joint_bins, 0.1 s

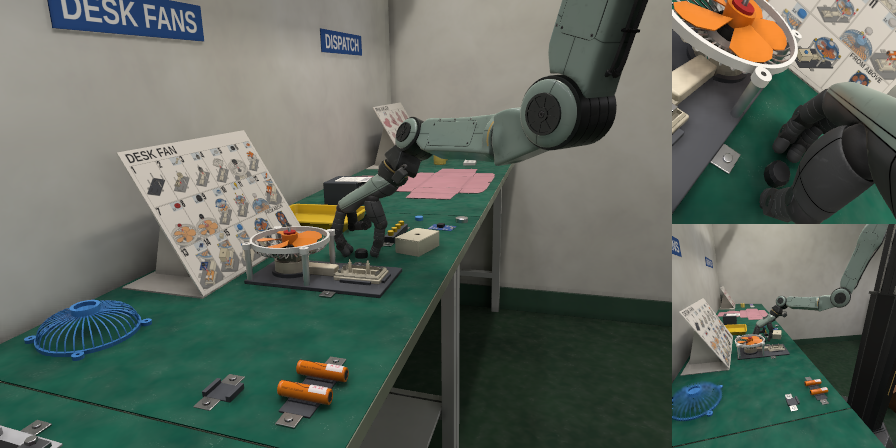R joints 38 10 77 26 -59 -46, 556 -257 819, 0 0 -100, 100 1 0, 42, tips 20 26 149, 31 87 150, 8 87 149, -13 48 80. Torso joints 782. Base. Camera 180 750 1156, 38 -89 -25, -92 -38 -6

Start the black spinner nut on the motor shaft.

128 128 128 128 128 128 91 128 130 128 128 128 128 128 127 128 128 128 128 128 128 128 128
